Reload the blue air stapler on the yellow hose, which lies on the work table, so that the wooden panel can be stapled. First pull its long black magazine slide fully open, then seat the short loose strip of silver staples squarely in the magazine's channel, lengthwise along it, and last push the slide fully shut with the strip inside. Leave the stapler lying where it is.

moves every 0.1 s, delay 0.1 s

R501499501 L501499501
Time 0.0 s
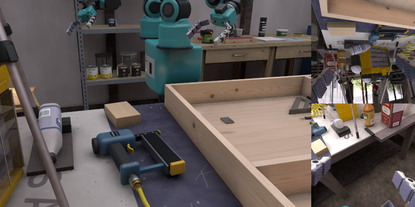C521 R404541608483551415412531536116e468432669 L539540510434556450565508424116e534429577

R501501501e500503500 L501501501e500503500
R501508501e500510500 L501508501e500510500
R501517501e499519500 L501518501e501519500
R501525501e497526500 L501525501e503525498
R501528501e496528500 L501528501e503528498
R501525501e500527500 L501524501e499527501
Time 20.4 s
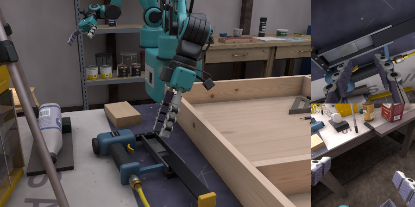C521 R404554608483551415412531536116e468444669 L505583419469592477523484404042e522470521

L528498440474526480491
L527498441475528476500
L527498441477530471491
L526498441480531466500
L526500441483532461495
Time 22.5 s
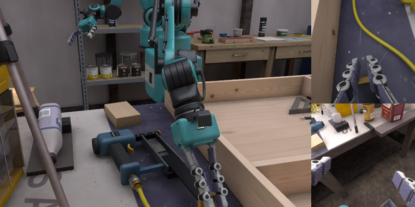C521 R404554608483551416412531536116e468444669 L528595364524580444408500461014e517513500

L488497529
L486497535
L484498539
L484498541
L483498542500500501500
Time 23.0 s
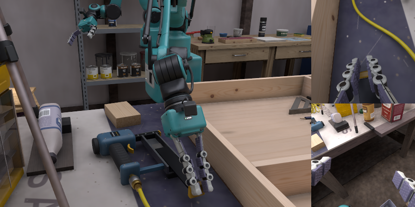C521 R404554608483551416412531536116e468444669 L522595377524579444408500461014e515498504

L484498541
L485498539
L488498531
L491498524
L494498517
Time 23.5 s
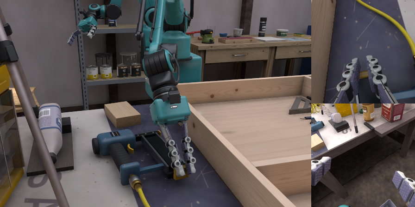C521 R404554608483551416412531536116e468444669 L516595392523579443408499461014e511486510

L495498514
hold
L499498505500500500500
hold
hold
L501488499500500500503
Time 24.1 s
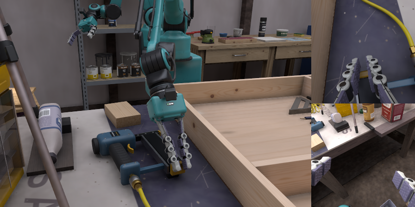C521 R404554608483551416412531536116e468444669 L514595396524579443408500461014e510483512

L501476498500500500531
L498460505
L495450516500500500540
L490445527500500500540
L489445531500500500540
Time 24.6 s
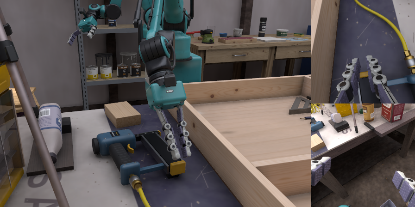C521 R404554608483551416412531536116e468444669 L514585397524579444408500461014e511476516

L490454527500500500540
L493464521500500500540
L496479512500500500526
L498489506
hold
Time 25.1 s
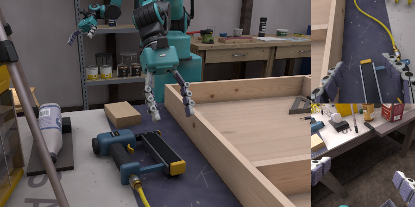C521 R404554608483551415412531536116e468444669 L509567407523579444408500461080e510463529

hold
hold
hold
hold
hold
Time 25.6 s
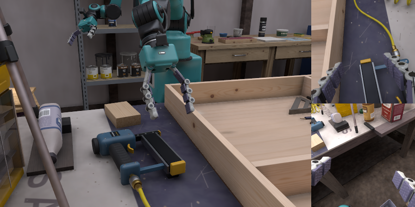C521 R404554608483551416412531536116e468444669 L509566407524579444408500461080e510462529

hold
hold
hold
hold
hold
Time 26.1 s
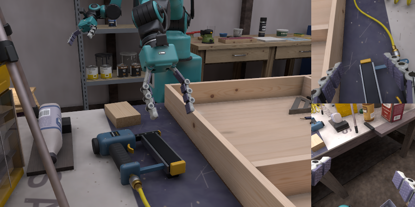C521 R404554608483551416412531536116e468444669 L509566407524579444408500461080e510462529

done
